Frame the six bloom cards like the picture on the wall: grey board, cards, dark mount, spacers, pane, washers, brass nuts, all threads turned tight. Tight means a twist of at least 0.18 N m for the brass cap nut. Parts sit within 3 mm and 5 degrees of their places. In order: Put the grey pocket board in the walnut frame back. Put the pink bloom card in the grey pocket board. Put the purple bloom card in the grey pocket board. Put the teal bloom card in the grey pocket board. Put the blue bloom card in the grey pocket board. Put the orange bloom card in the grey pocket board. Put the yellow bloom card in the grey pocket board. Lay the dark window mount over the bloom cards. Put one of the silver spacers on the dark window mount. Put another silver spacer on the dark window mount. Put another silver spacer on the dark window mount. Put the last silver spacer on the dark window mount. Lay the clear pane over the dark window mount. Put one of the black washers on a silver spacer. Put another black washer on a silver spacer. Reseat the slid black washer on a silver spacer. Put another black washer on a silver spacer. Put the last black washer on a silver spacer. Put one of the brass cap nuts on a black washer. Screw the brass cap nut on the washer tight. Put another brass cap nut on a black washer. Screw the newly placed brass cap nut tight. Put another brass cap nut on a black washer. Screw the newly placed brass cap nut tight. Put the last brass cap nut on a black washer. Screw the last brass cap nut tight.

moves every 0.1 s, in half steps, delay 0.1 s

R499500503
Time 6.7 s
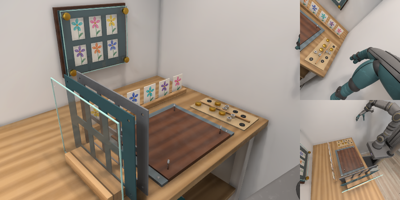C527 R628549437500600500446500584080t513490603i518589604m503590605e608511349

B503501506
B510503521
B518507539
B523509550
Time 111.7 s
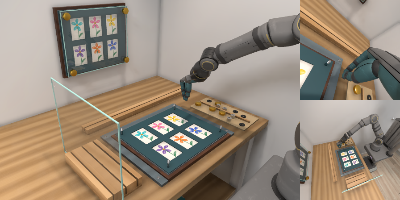C527 R539609472500600498460502592000t513533605i514544605m505536563e600526400

R532498513492556495500t500487500i499515500
R534502514492562495500
R536504513492564495500
R538504512494564494500
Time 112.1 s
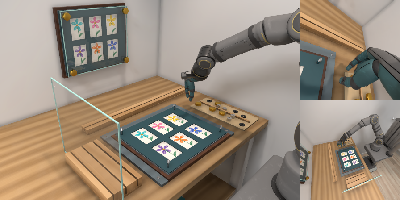C527 R544609474501600493490507599014t512521605i513558605m505537563e595526399

R540504511495564496500e480510510
R539504509497564495500e481512512
R539504509500564496500e482514513
R539504509500564496500
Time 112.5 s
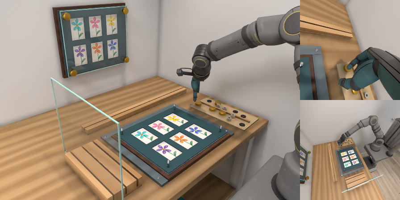C527 R550610476501599490526509596015t513520604i513559605m505537563e592527401

R540506508500564496500
R540504508502564496500
R540504508502566496500
R540504508502566496500
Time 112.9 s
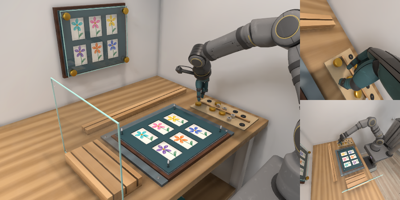C527 R556611477499600490558508581015t513520604i513559605m505537563e588530403

R537504507502564496500
R539504506502564496500
R537504507504564495500
R537504507505564497500
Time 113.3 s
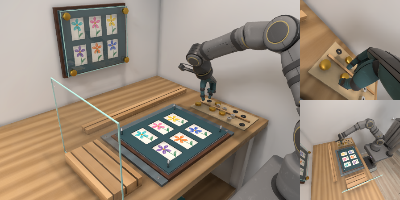C527 R563612478498600492584506554015t513520604i513559605m505537563e585534407

R535504507505564497500e493536528
R536504506504564495500
R535504507502564496500
R535504507502564496500
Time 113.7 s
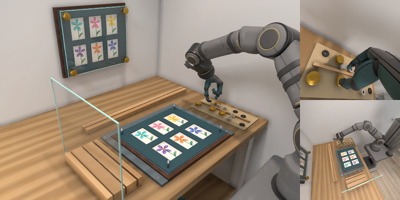C527 R568612479497600496598503521015t513520604i513559605m505537563e584540411

R533504508504564495500
R530508507504560495500
R525516506504554495500
R518524506502540496500
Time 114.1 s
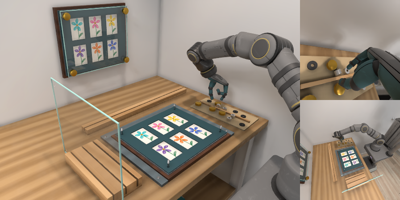C527 R574613481499600499599501486015t513520604i513559605m505537563e582548415

R511530503
R506526501
hold
hold
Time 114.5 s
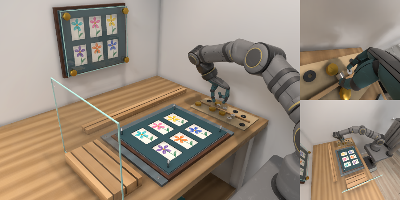C527 R576617481500600499596500473015t513520604i513559605m505537563e582552417

hold
hold
R499492498500484500500t500501500
R499484498500468500500t501508499i501493499m500500499
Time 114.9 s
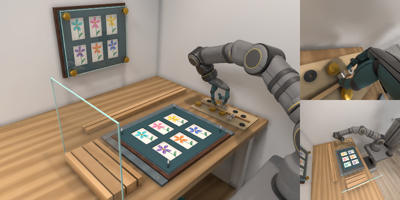C527 R576618481500600500596500473015t513520604i513559605m505537563e582553417

R498480501496452500500t500502500i500498500
R499482503489444502500t501508498i501493498
R501488506484440501500t499498500i499501500
R501490506481440500500i499502501m500500501e519474488
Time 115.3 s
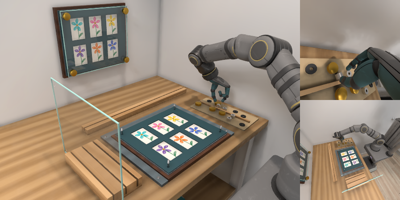C527 R575615481500600496600500498007t513525604i514554604m505536562e583546414

R501492506480438498500t499496501e520478490
R500492504480438498500
R502492503480440498500
R502492503477440498500
